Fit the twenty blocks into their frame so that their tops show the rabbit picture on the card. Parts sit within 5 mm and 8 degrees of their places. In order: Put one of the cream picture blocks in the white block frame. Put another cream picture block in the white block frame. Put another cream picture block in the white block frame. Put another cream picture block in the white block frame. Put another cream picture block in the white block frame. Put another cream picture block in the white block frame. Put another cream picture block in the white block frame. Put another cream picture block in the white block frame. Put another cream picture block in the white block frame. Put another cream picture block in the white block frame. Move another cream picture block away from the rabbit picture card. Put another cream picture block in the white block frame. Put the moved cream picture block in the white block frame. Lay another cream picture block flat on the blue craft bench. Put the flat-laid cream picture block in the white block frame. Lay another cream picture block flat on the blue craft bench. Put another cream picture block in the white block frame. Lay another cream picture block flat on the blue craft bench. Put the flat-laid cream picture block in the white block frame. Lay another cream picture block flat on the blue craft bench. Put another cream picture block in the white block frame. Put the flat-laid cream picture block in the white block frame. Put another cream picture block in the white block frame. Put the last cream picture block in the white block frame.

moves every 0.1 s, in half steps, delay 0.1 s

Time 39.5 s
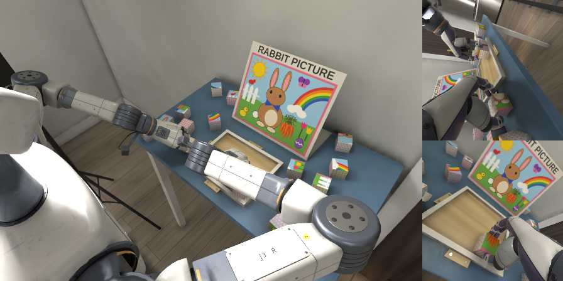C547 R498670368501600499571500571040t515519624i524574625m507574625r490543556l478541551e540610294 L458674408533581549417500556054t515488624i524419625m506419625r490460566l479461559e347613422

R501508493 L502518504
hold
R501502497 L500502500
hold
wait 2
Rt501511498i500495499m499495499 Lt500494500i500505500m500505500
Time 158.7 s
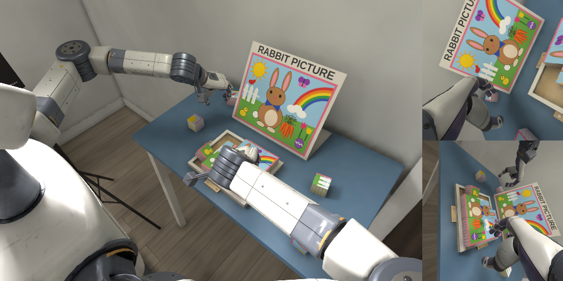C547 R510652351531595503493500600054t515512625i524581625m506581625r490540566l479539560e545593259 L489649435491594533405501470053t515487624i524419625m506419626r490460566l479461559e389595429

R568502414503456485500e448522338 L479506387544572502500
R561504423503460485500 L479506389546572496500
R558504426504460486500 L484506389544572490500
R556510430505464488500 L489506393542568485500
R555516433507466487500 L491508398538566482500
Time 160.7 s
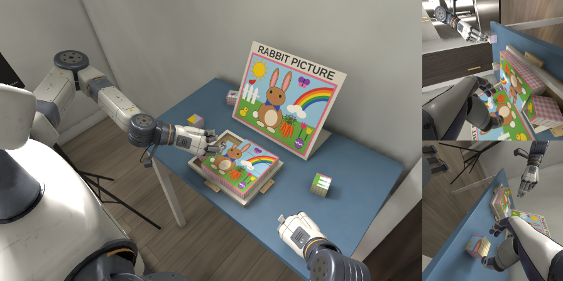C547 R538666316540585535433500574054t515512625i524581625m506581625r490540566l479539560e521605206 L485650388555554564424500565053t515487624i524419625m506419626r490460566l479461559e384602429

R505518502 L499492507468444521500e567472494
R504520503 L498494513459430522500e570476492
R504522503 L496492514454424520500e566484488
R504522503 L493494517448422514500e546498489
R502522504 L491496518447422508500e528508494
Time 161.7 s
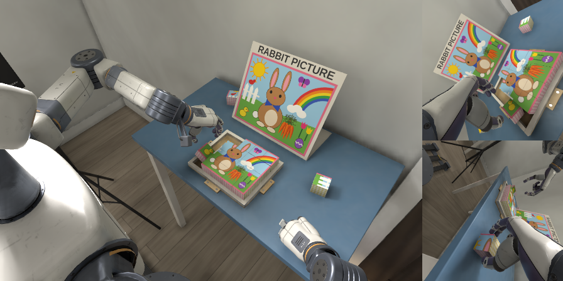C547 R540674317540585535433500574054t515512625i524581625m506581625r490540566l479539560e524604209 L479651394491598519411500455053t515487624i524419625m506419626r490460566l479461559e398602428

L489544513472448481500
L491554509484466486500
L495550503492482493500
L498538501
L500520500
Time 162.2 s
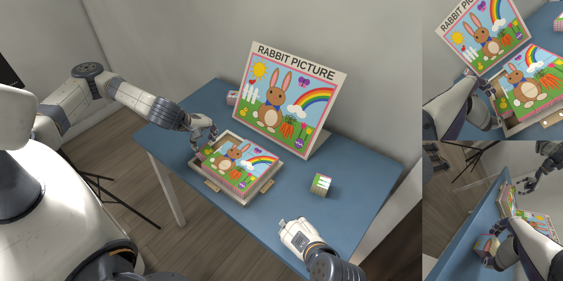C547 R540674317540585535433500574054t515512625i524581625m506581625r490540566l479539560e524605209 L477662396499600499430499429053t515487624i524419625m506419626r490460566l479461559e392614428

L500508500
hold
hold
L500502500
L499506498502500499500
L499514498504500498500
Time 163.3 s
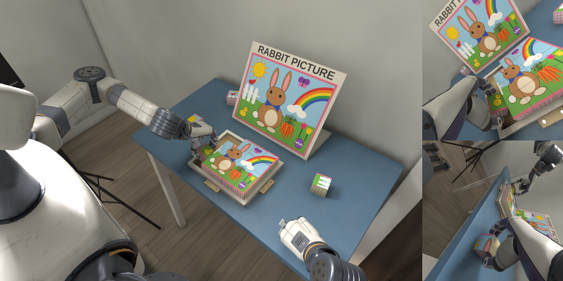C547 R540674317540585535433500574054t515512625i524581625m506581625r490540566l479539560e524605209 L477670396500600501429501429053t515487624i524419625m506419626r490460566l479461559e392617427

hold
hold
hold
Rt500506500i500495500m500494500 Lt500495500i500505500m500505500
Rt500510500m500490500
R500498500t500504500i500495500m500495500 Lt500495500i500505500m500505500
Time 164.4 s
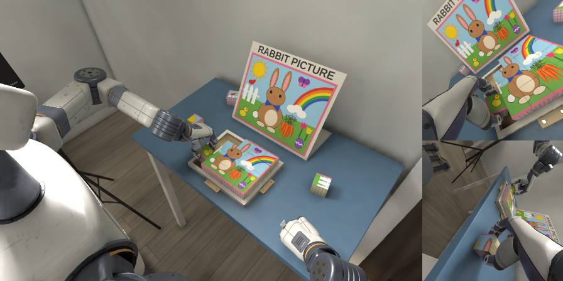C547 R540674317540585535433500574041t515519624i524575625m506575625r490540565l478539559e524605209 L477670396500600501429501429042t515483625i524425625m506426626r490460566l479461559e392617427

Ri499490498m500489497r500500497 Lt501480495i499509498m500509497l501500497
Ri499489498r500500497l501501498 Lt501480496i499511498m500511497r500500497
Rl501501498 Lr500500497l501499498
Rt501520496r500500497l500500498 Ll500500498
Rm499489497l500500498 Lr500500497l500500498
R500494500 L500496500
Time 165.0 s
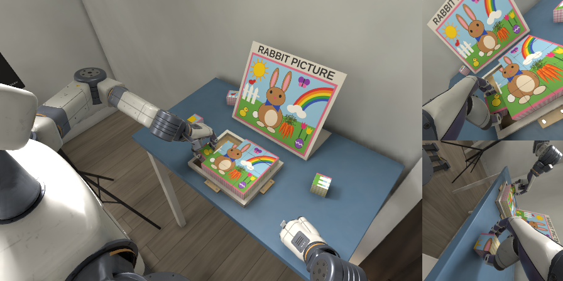C547 R540674317540585535433500574040t515519624i524574625m507574625r490540560l479540554e524605209 L477670396500600501429501429040t515481624i524426625m507426625r490460561l479460555e392617427

R501488502498500501500r500501498l500501498 L500494500r500499497l500499498
R498478505493506508500 L500488500499500498500
R496472514486514516500 L498484501498500496500
R495474525477526533500r500501499l500501499 L496480502494500492500r500499498l500499498
R494484535469536548500 L495480503490500490500
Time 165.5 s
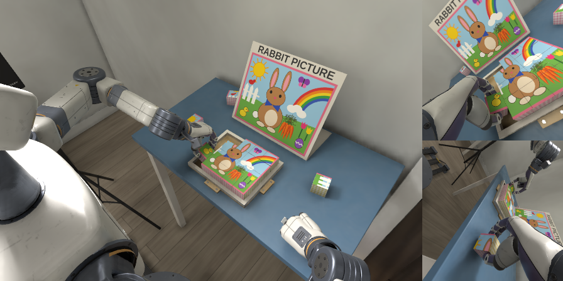C547 R539670318535590527438500578040t515519624i523574625m506574625r490541557l479541552e527604212 L477668396502600500429501429040t515481624i524426625m507426625r490459557l479459553e390616428

R496492539466542559500e553476578 L491484505483500484500
R494496540465546566500r499501499l500500499e549474580 L488490504478500480500r499498499
R496498539470548572500e541484573 L485496506473498476500
R495502537476550574500e531496563 L484500504473498474500
R496504536484550576500e523506547 L484500504472500472500
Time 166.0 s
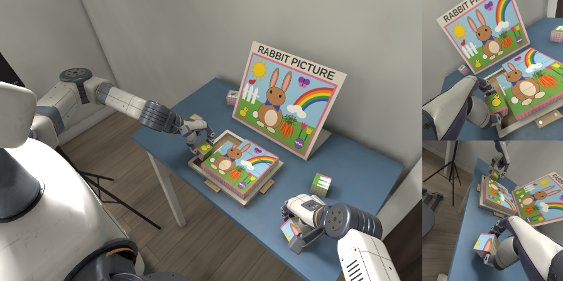C547 R536669326486599496471499596040t515519624i523574625m506574625r490542556l478542551e538600230 L475665396518597483430500429040t515481624i524426625m507426625r490457556l478459551e374618428

R495506534488548576500 L486502503475500475500
R494506531496546577500 L488502504480500479500
R494506528503546573500e501544506 L492504502484500483500
R494508523507542564500e495556496 L495506503490500490500
R495510516508534553500e492554489 L496508500494500494500
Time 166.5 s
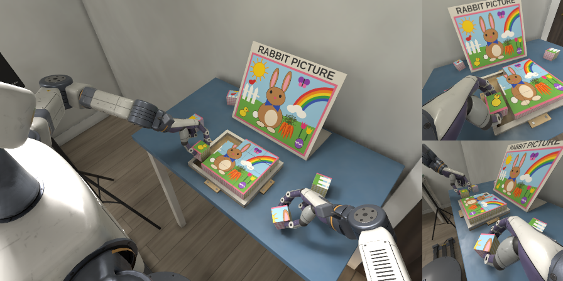C547 R532669335429570508511500599040t515519624i523574625m506574625r490542556l478542551e540608235 L473665396534588467430500429040t515481624i524426625m507426625r490457556l478459551e361620425

R496510509506522533500e493538490 L498506501
R498512505504512516500e495526496 L500508500497500499500
R499508503503504505500e497516499
R498508501e499514503 L500504500
hold
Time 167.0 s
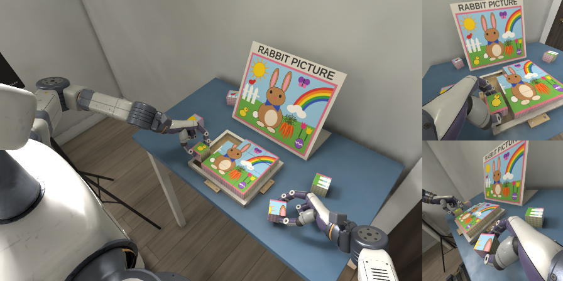C547 R531671337418554521525500597040t515519624i523574625m506574625r490542556l478542551e539614234 L473667396536586465430500429040t515481624i524426625m507426625r490457556l478459551e360621425

R500502500500500500500
hold
hold
R501508497 L501500488502500499500
R502514495499500503500 L502502478
R500518496 L505502475503500501500
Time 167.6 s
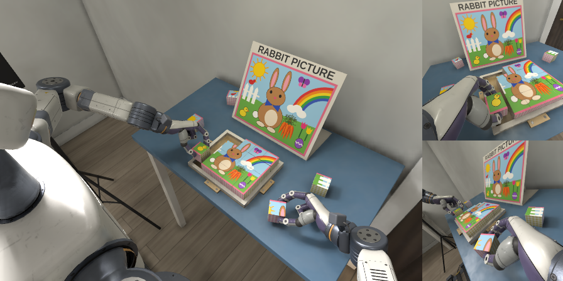C547 R531672337418553521525500597040t515519624i523574625m506574625r490542556l478542551e539615234 L473667396536587465430500429040t515481624i524426625m507426625r490457556l478459551e360621425

R501516497e498516501 L504502482
R500514500e497516499 L502504490
R500510500e496514497 L499506498
L497508499500502500500t503479496i499509499m499510498
L497514499
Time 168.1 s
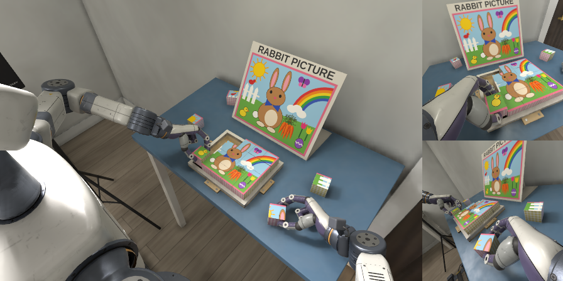C547 R531675337418552521525500597040t515519624i523574625m506574625r490542556l478542551e538618234 L473668392536587466430501429040t515481624i524426625m507426625r490457556l478459551e362623425

L497518499
L499516498
L498514496
L498510496
hold
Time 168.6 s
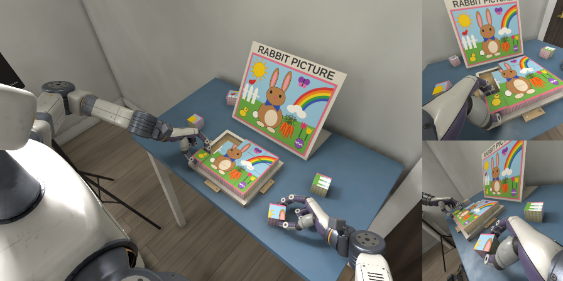C547 R531675337418553521525500597040t515519624i524574625m506574625r490542556l478542551e538618234 L473672392536587466430501429040t516480624i524425626m506426626r490457556l478459551e362625424

L499504498t501481496i499511498
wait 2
Rt501516497i500493499m500492498r500501500 Lt501486498i499508499m500508498
Rt500505500i500498500m500497500r500501500 Lt500495499i500503499m500503499
R500500500t500499500i500501500m500501500r500499500 L499500498t500501500i500499500m500499500
Rt500497500i499503500m500503500r500499500 Lt500503500i500497500m500497500
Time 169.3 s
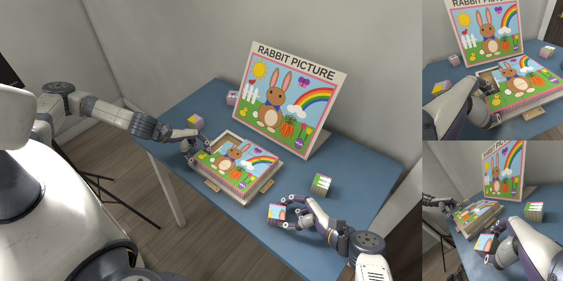C547 R531675337418553521525500597042t515518625i524575625m507575626r490543556l478542551e538618234 L472672392536587466430501429042t515481624i524424625m506424626r490457556l478459551e362625424

Rt500495500i500505500m500505500 Lt500505500i500495500m500495500
Rt500494500i500506500m500507500r500499504l501499504 Lt500507500i500494500m500494500r500502504l500500503
Rt500496500i500504500m500504500l500499503 Lt500505500i500496500l500501503
Rr500499507l501498506 Lt500502500i500499500m500499500r500502507l501502506
Rl500499503 Lr500500504l500501503
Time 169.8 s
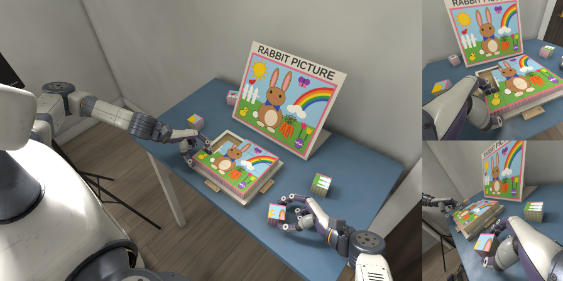C547 R531675337418553521525500597054t514512625i524581625m507581625r490541560l478540554e538618234 L472672391535587466430501429055t515488624i524418626m506418626r490459559l478459554e362625424

Rt501500500r500500504l500500503 Lr500500502l500500503
Rr500500502l500500502 Lr500500502l500500502
Rr500500502l501499502 Lm500500499
Rl501500501 Lr500500502
R500492500l501500501 L500496500r500500502l501500501
R500482500 L500490500
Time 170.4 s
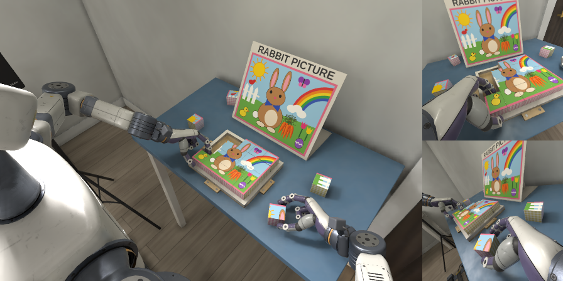C547 R531675337417552521525500597054t515512624i523581625m507581625r490541566l479539559e538618234 L472672391535587466430501429054t515488624i524419626m506419625r490459565l478460558e362625424

R500462500l500500501 L500478500
R503448501500502500500 L500468500r500501501l500501501
R506448503499510494500 L502462504e501476506
R511460508496522488500 L502464508500498500500
R516478509493534483500 L506474520501496502500
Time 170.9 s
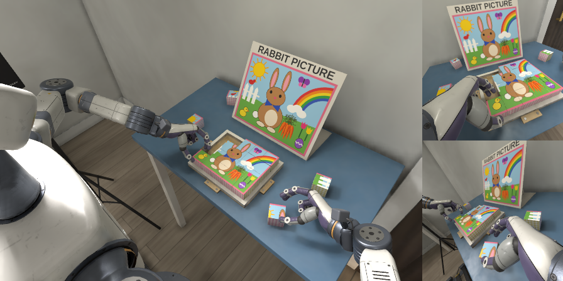C547 R532665337420555524529500596054t515512624i523581625m507581625r490541566l479539560e537615231 L473666392536587466430501429054t515488624i524419626m506419625r490460566l478461560e362622425

R520490512490540481500 L513484534501494502500
R524496515489542479500 L523492556502492504500
R522496516490540481500 L529498573503488505500
R518498513492536484500 L535500588506486506500
R515498512491532487500 L537500596506484506500e529488507
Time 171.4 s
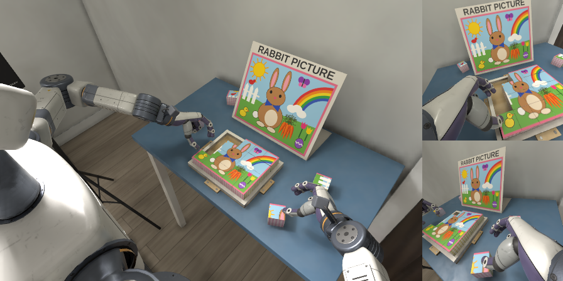C547 R539664342443570543561500579054t515512624i523581625m507581625r490541566l479539560e535607224 L478663406535589471436500423054t515488624i524419626m506419625r490460566l478461560e365619427

R513498511489528488500 L538500598506482506500e532486508
R514498513489528488500 L539498599506482506500
R515498512487530489500 L539500599506484508500
R518498513485534490500 L539500599504482507500
R521498518483540489500 L539500599504482507500
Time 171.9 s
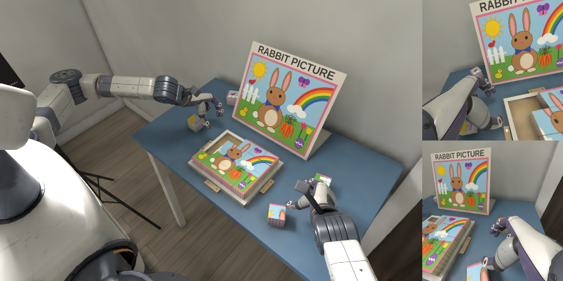C547 R542664344459578547577501564054t515512624i523581625m507581625r490541566l479539560e535605225 L487663429533592478446500416054t515488624i524419626m506419625r490460566l478461560e373617428

R526498523479546486500 L539498599504482507500e551490502
R531496529474556485500 L539498599506484508500
R537498532467566486500 L539500599506484508500
R543498538460574489500e541492646 L540502601504482507500
R547498541456580494500e534482670 L538502598504482507500
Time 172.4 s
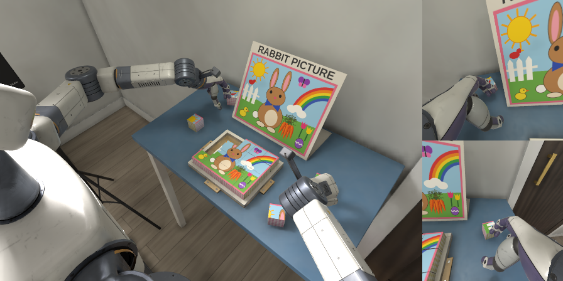C547 R552664351492592538598501518054t515512624i523581625m507581625r490541566l479539560e543605247 L497663456529595486460499408054t515488624i524419626m506419625r490460566l478461560e390615428

R548496544454582499500e518480683 L535500588504484507500
R548498543454580504500e500488679 L529500575503488505500
R542498537460572510500e486494657 L521500557504490503500
R534502530465560512500e478500629 L515504537504494503500
R522506520478540509500 L509506520503496501500
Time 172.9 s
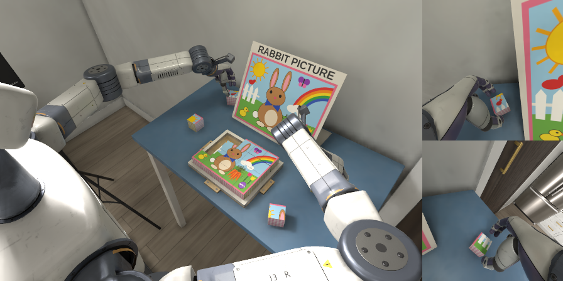C547 R563663359503600508592501460054t515512624i523581625m507581625r490541566l479539560e544603280 L503663472527596490469499405054t515488624i524419626m506419625r490460566l478461560e402614426

R510510510489522506500 L505508509
R504512503496508502500 L501506502
R500510500498502501500 L501504497
hold
hold
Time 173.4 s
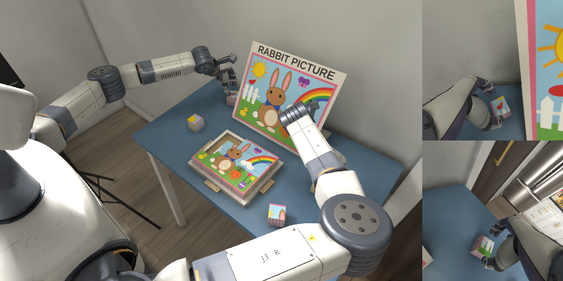C547 R565666360500600500585500448054t515512624i523581625m507581625r490541566l479539560e542604292 L504665474527596491470500405054t515488624i524419626m506419625r490460566l478461560e405615425

hold
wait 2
R502502499 L500504500
R502506499 L500508500
R500514500 L503518501501502502500
R500522500 L504526500
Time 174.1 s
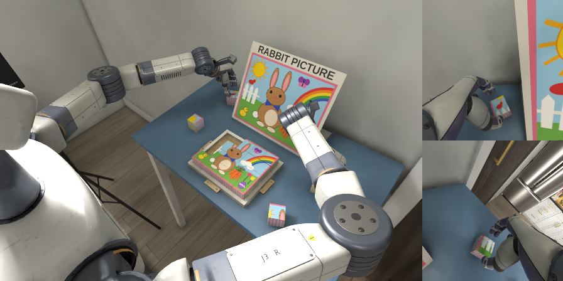C547 R565666360500600500585500448054t515512624i523581625m507581625r490541566l479539560e542604292 L504666474527596491470500405054t515488624i524419626m506419625r490460566l478461560e405615425

R500526500 L504532500
R500526500 L504532500
R500520500 L504524498
R500514500 L502516499
hold
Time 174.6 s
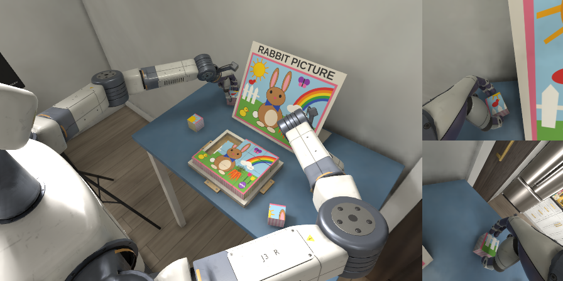C547 R565672360500600500585500448054t515512624i523581625m507581625r490541566l479539560e541607292 L505672474526596491469500405054t515488624i524419626m506419625r490460566l478461560e407618423

hold
hold
Rt500506500i500495500m500495500
Rt500510500
Rt500505500i500495500m500495500
Rt500504500i500495500m500495500
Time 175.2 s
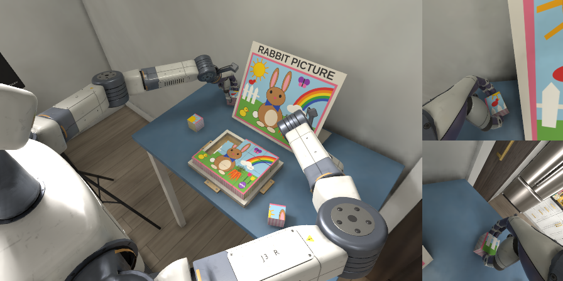C547 R565672360500600500585500448044t515518625i524576625m507577625r490541566l479539560e541608292 L505673474526596491469500405054t515488624i524419626m506419625r490460566l478461560e407619423

Rt500500499i500499500m500499500
Rt500509499i500497500m500497499r500500499l500500499
Rt501517497i499494499m499494498r500500497l501500497
Rt501521495i499491498m499491497
Rt501519496r500500497
Rt501520495i499489498m500489497r500500497l501500498
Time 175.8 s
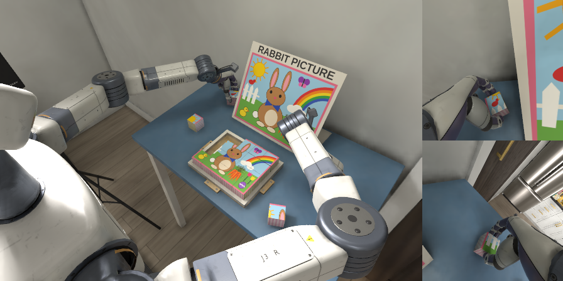C547 R565672360500600500585500448040t515521624i523575625m506575625r490540563l479539557e541608292 L505673474526596491469500405054t515488624i524419626m506419625r490460566l478461560e407619423

Rl500500498
Rr500500497l500500498
R500498500l500500498
R498492501r500501497l500501498
R495480503500498500500
R481458510500492500500
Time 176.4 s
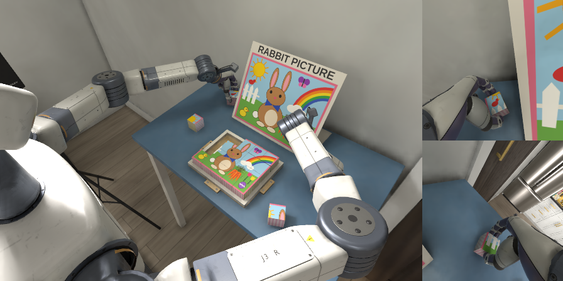C547 R564671360500600500585500448040t515520624i523575625m506575625r490541558l479540553e541607292 L505673474526596491469500405054t515488624i524419626m506419625r490460566l478461560e407619423

R460438523500482500500r500501498l500501498e500464504
R429432542500466500500e495458516
R401440557500452500500e491460525
R383462566500444500500r499501499l500501499
R377480572500442500500
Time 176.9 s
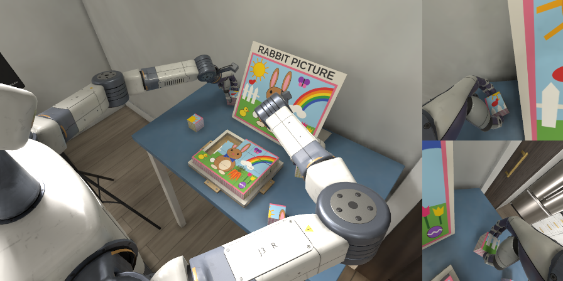C547 R546657371500600500597500476040t515520624i523575625m506575625r490542556l478541551e540599296 L505673474526596491469500405054t515488624i524419626m506419625r490460566l478461560e407619423

R374494574500440500500
R374498574500440500500e472492558
R371500573500438500500e468490560
R373498572500440500500e466492559
R376498573501440502500e463496558
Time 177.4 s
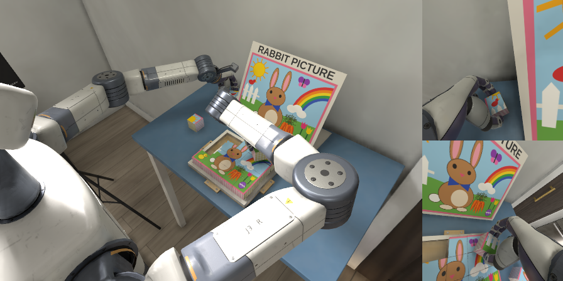C547 R515656389501600500596499527040t515520624i523575625m506575625r489542556l478542551e533598311 L505673474526596491469500405054t515488624i524419626m506419625r490460566l478461560e407619423

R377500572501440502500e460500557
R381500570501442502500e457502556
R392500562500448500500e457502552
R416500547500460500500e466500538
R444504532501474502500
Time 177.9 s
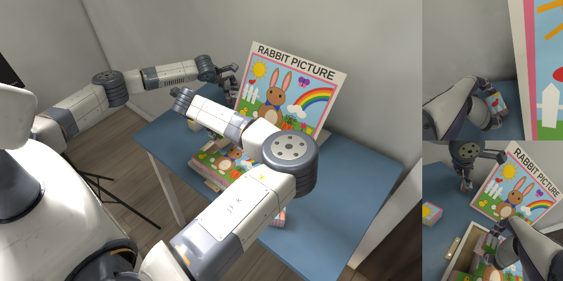C547 R487656404501600499574500567040t515520624i523575625m506575625r489542556l478542551e522597324 L505673474526596491469500405054t515488624i524419626m506419625r490460566l478461560e407619423

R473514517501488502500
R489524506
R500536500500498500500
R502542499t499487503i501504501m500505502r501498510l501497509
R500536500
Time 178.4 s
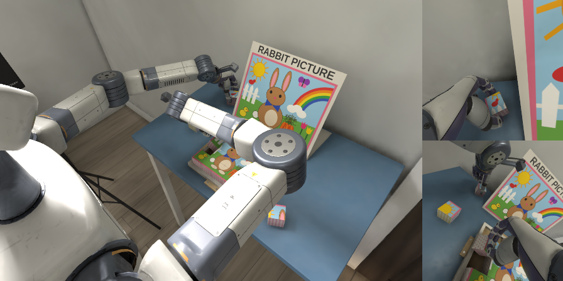C547 R484663407500600500570500571014t516537621i522566624m506566623r490542558l478541552e521601326 L505673474526596491469500405054t515488624i524419626m506419625r490460566l478461560e407619423

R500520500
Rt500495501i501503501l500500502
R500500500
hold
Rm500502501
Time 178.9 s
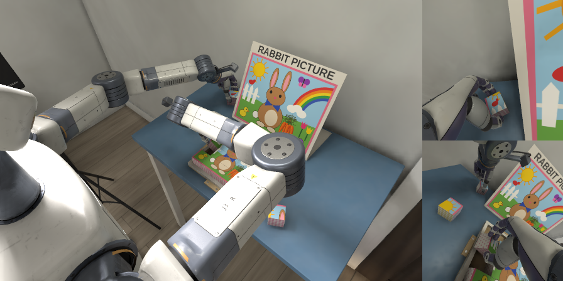C547 R484665407500600500570500571034t515522624i524572626m506571624r490540566l478539559e520603326 L505673474526596491469500405054t515488624i524419626m506419625r490460566l478461560e407619423

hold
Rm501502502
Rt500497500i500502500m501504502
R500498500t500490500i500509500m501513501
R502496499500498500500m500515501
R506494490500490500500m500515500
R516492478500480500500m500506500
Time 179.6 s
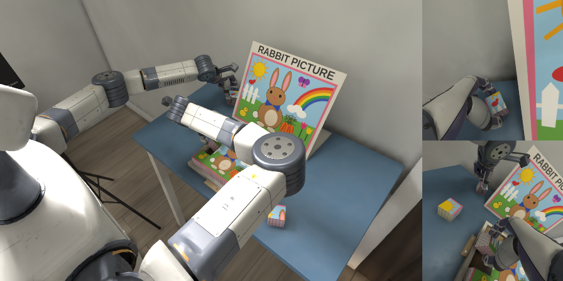C547 R484664406500600500570500571050t515515624i524579626m507581626r490540566l478539559e521602326 L505673474526596491469500405054t515488624i524419626m506419625r490460566l478461560e407619423

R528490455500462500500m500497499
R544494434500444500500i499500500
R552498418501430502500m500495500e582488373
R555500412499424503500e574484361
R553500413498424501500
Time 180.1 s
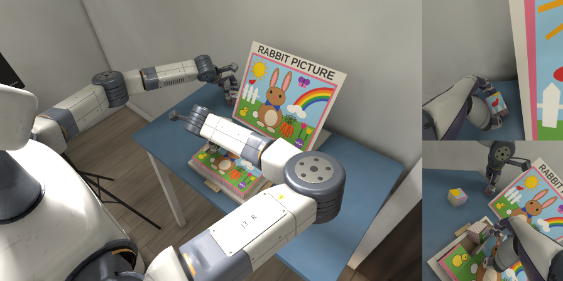C547 R491663395501600500540500592055t515512624i524581626m507582625r490540566l478539559e534601308 L505673474526596491469500405054t515488624i524419626m506419625r490460566l478461560e407619423

R552500418500428500500
R547500426501434502500
R543500432499440503500
R541500437498444501500
R541500440500446500500
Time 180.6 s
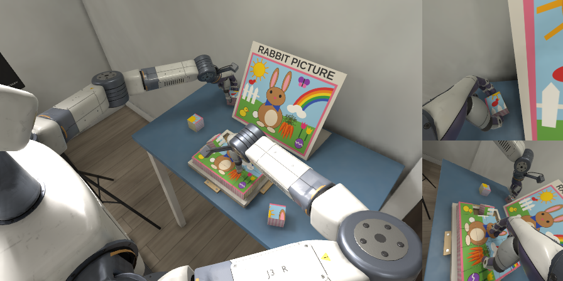C547 R504663374500600500478500598054t515512624i523581626m507581626r490540566l478539559e545598275 L505673474526596491469500405054t515488624i524419626m506419625r490460566l478461560e407619423

R540500438500446500500
R540500438500444500500
R542500435498440501500e501520450 Le500498500
R546500428498436501500e499520455
R548500425498432501500e498516462
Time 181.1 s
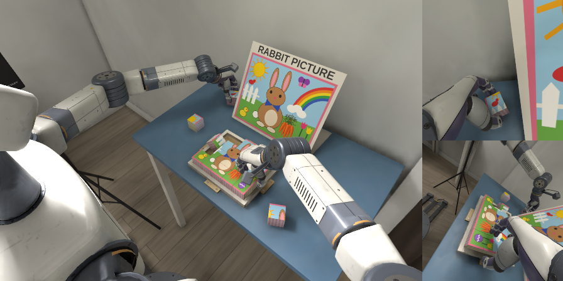C547 R513663360501600500440500580054t515512624i523581626m507581626r490540566l478539559e546602263 L505673474526596491469500405054t515488624i524419626m506419625r490460566l478461560e407619423

R552502418500428500500e497514470
R548502425500432500500
R543502432498440501500
R531506452498456501500
R519512472497472499500
